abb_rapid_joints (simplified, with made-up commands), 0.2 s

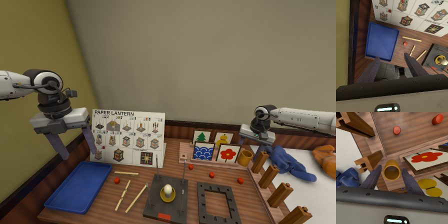R joints 100 68 -121 73 -80 71 51, 466 -534 862, 0 0 -100, 76 65 0, 67. L joints 119 29 -123 78 -61 80 -140, 540 200 1027, 0 0 -100, 0 -100 0, 80. Torso joints 380. Base. Camera 157 -24 1374, 83 -23 -50, -27 -96 0
T_ROB_R: MoveAbsJ [99.8,68.0,-120.7,72.5,-79.6,70.7,51.5], v10, fine, tool0;
T_ROB_R: g_MoveTo 67.2;
T_ROB_L: MoveAbsJ [118.9,28.7,-122.6,78.1,-61.2,79.5,-140.5], v10, fine, tool0;
T_ROB_L: g_MoveTo 79.9;
Set_torso [379.9];
Set_base [0.0,0.0,0.0];

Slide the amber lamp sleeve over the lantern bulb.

T_ROB_R: g_MoveTo 64.2;
